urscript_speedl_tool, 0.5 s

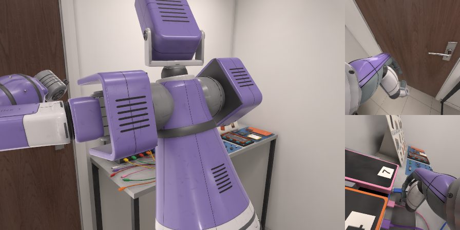R 18 529 1321, -13 96 26, 86 -2 51, 0, tips 17 41 105, 20 53 108, 6 44 68, -10 40 60. L -437 295 792, 3 94 34, 100 0 -9, 12, tips 18 -28 106, 18 -66 108, 6 -44 74, -10 -40 66. Base. Camera 1428, 0 27 96, 100 -1 0

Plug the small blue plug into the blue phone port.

speedl(in_tool([0.005, -0.007, 0.000, -0.02, 0.00, 0.03]), a=5) # right
rq_move(255) # right
set_thumb([0.000, 0.000, 0.000]) # right
set_index([0.000, 0.000, 0.000]) # right
set_middle([0.000, 0.001, -0.008]) # right
set_ring([0.000, 0.002, -0.004]) # right
speedl(in_tool([0.000, 0.000, 0.000, 0.00, 0.00, 0.00]), a=5) # left
rq_move(222) # left
set_thumb([0.000, 0.000, 0.000]) # left
set_index([0.000, 0.000, 0.000]) # left
set_middle([0.000, 0.000, 0.000]) # left
set_ring([0.000, 0.000, 0.000]) # left
set_base([0.000, 0.000, -0.002])
